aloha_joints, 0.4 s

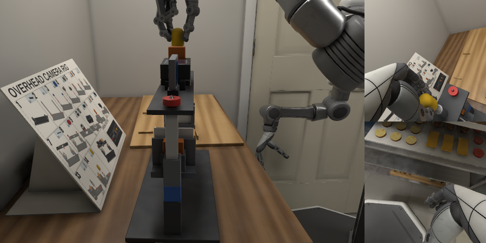R joints 2 14 -33 98 -155 87 -162, 300 -20 556, -62 1 -78, 73 36 -58, 104, tips 9 -10 133, 25 112 135, 7 113 135, -11 113 131. L joints -18 81 59 114 90 -96 13, 398 631 1145, -1 0 -100, -100 -2 1, 21, tips 15 -31 134, 25 -69 135, 6 -69 135, -11 -46 60. Torso joints 665. Base. Camera 7 1220 1177, 51 -79 -33, -84 -54 0
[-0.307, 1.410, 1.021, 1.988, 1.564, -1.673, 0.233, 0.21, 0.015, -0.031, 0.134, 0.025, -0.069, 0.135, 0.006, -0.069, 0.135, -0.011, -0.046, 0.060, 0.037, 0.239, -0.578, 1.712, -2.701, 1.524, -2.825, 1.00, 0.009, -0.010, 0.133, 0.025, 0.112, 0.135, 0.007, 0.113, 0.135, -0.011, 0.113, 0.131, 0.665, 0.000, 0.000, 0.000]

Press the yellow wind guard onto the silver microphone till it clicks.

[-0.318, 1.389, 1.015, 2.016, 1.541, -1.667, 0.231, 0.07, 0.012, -0.049, 0.128, 0.024, -0.059, 0.132, 0.006, -0.060, 0.131, -0.011, -0.045, 0.061, 0.037, 0.239, -0.578, 1.712, -2.701, 1.523, -2.825, 1.00, 0.009, -0.010, 0.133, 0.025, 0.112, 0.135, 0.007, 0.113, 0.135, -0.011, 0.113, 0.131, 0.665, 0.000, 0.000, 0.000]
